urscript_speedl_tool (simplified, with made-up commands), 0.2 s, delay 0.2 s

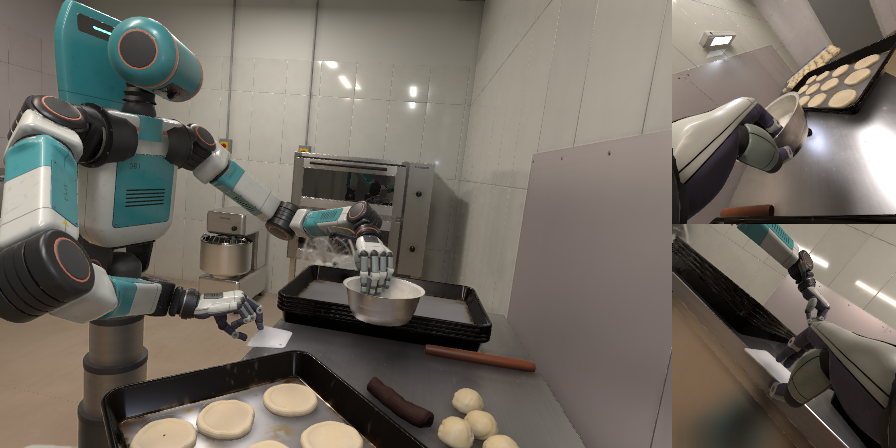R -158 379 885, 61 77 18, 75 -63 21, 28, tips 15 25 122, 23 67 123, 7 68 123, -9 32 78, -18 32 71. L 90 261 872, 4 92 -39, -11 39 91, 0, tips 15 -42 121, 21 -57 122, 3 -52 122, -12 -52 119, -27 -65 107. Camera 399, 1 14 99, 100 -9 0

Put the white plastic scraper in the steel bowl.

right: speedl(in_tool([-0.001, 0.020, 0.031, -0.45, 0.10, -0.09]), a=5)
right: rq_move(190)
right: set_thumb([0.000, -0.003, 0.004])
right: set_index([0.000, 0.011, 0.000])
right: set_middle([0.000, 0.009, 0.005])
right: set_ring([0.000, 0.000, 0.000])
right: set_little([0.000, 0.000, 0.000])
left: speedl(in_tool([0.002, -0.001, 0.000, 0.00, 0.00, 0.00]), a=5)
left: rq_move(255)
left: set_thumb([0.000, 0.000, 0.000])
left: set_index([0.000, 0.000, 0.000])
left: set_middle([0.000, 0.000, 0.000])
left: set_ring([0.000, 0.000, 0.000])
left: set_little([0.000, 0.000, 0.000])
